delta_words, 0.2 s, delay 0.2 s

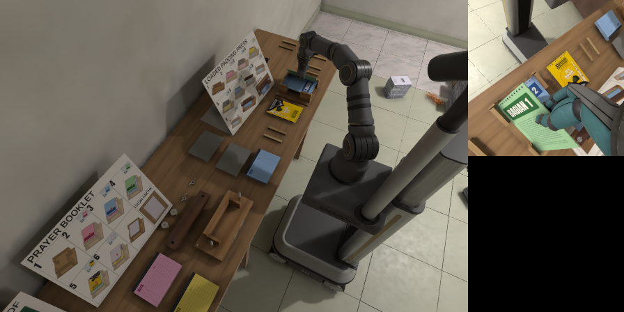R 341 979 1157, 26 78 58, -34 63 -70, 1, tips 13 32 104, 17 46 105, 4 46 106. Base. Camera 1097, 0 82 57, 100 0 0

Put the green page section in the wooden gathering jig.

R right 0 open 17t500492500i500509500m500510500 B500500500
